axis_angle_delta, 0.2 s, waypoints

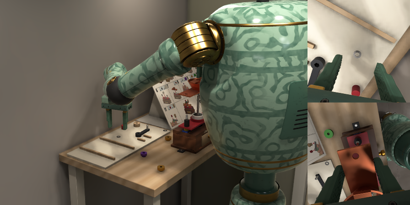R 390 -77 224, 2 -1 -100, -94 -35 -1, 49. L 553 228 57, 0 0 -100, 79 61 0, 54. Base. Camera -888 939 697, 81 -49 -32, -52 -85 0

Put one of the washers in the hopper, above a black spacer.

right position: -0.1 0.1 -2.9; rotation: 0.21 0.00 0.98 2.1; gripper: 3.9
left position: 0.0 -0.1 0.0; rotation: 0.71 -0.11 0.69 0.1
